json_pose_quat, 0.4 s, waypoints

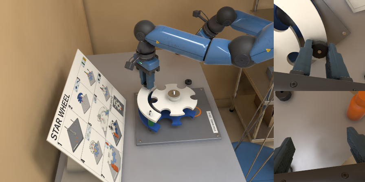R 411 -287 966, 54 -35 -77, -55 -84 0, 94. L 617 -58 958, 0 0 -100, 57 -82 1, 27. Base. Camera 656 755 1611, 0 -76 -65, -100 5 -7
{"right": {"position": [0.411, -0.287, 0.966], "rotation": [0.098, 0.901, -0.269, 0.327], "gripper": 0.094}, "left": {"position": [0.617, -0.058, 0.958], "rotation": [0.003, 0.954, 0.299, 0.001], "gripper": 0.027}, "base": [0.000, 0.000, 0.000]}

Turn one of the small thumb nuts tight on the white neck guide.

{"right": {"position": [0.411, -0.286, 0.966]}, "left": {"position": [0.617, -0.059, 0.958], "rotation": [0.002, 0.902, 0.432, 0.000], "gripper": 0.000}}
